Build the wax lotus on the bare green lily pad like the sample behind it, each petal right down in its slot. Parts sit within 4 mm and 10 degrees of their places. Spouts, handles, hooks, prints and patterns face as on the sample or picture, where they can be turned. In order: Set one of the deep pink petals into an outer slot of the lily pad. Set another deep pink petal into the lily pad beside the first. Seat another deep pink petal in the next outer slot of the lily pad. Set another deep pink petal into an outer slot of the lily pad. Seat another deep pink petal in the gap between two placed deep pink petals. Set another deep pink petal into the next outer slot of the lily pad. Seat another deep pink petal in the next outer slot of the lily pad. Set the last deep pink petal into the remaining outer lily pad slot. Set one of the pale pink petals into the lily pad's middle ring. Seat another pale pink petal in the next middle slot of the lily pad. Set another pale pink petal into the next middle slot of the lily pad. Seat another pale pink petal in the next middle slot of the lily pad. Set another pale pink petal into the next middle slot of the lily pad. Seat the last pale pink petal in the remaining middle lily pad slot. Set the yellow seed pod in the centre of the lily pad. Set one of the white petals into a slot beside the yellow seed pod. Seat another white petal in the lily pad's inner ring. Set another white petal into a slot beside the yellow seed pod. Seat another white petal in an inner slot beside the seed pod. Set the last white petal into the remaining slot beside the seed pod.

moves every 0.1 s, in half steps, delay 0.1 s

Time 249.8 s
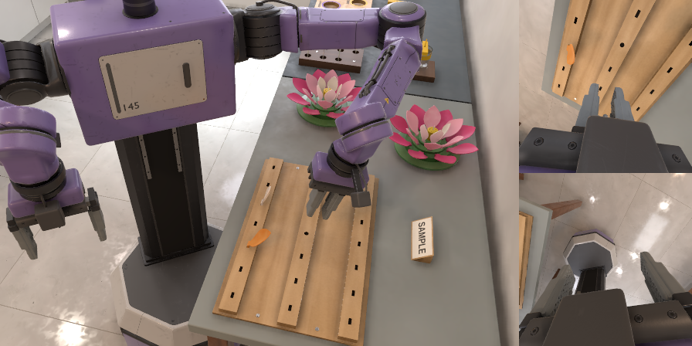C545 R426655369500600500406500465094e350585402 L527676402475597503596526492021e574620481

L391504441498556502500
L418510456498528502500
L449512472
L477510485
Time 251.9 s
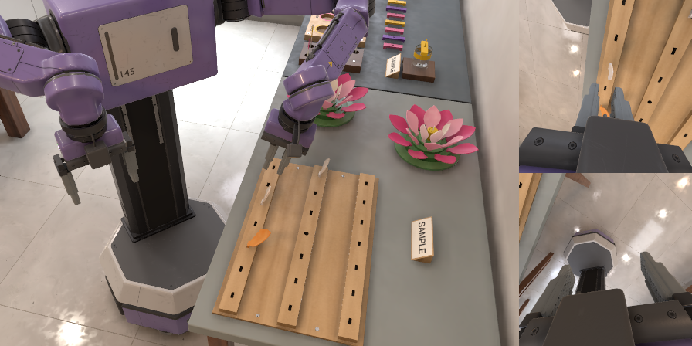C545 R433655399500600500415500448094e353585417 L509678436474596506594527478021e554617511

hold
hold
hold
hold
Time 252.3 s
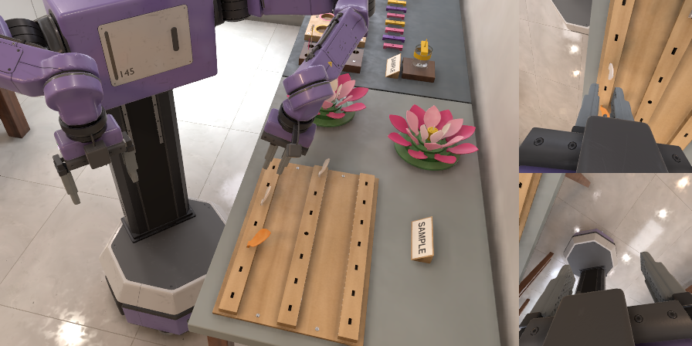C545 R433655399500600500415500448094e353585417 L509678436474596506594527477021e554617511

hold
hold
L500510502
L500522500
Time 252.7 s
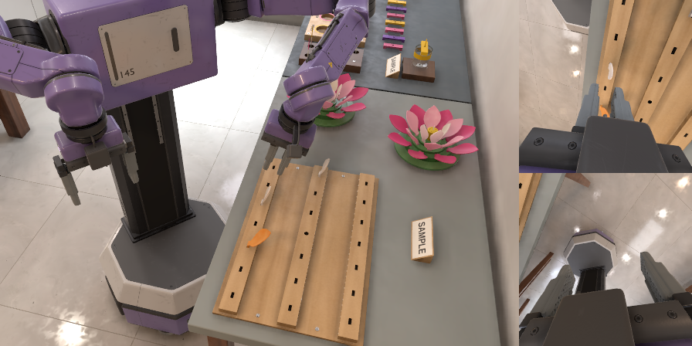C545 R433655399500600500415500448094e353585417 L509678436474596506594527478021e554617511

L500544502
L500556502
L498554504
L500540502
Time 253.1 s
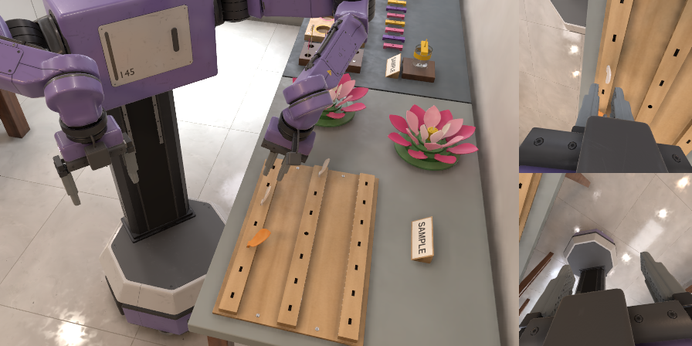C545 R433655399500600500415500448094e353585417 L509684436474596506594527478021e554620511

L500522500
L500510500
hold
hold
